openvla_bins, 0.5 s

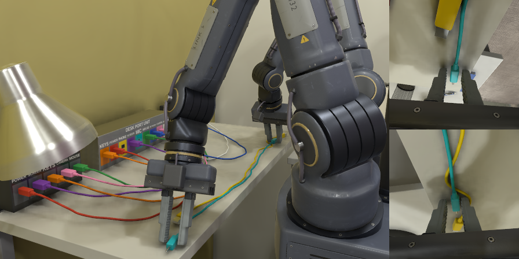R 249 27 1219, 21 79 58, -87 -12 47, 21. L -35 175 643, -12 98 -17, 95 7 -30, 22. Base. Camera 345, 0 -97 -25

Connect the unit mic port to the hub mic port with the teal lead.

128 129 127 130 128 128 0 128 128 128 130 128 128 0 128 128 128
